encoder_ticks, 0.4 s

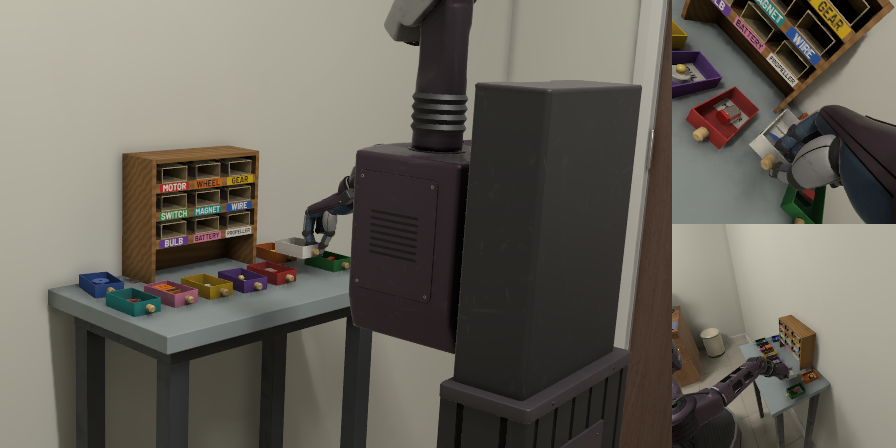R joints 110 80 -117 109 65 -44 38, 507 -346 900, 12 1 -99, 99 5 12, 0, tips 13 35 104, 20 46 105, 5 44 105, -8 34 53, -18 33 48. Torso joints 577. Base. Camera -572 975 1297, 61 -77 -20, -78 -63 5
3298,2955,717,3289,2793,1550,2478,0,13,35,104,20,46,105,5,44,105,-8,34,53,-18,33,48,577,0,0,2048

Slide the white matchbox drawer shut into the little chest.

3253,2882,740,3429,2431,1426,2942,0,14,48,99,19,41,102,4,37,102,-9,34,51,-17,33,46,578,0,0,2048
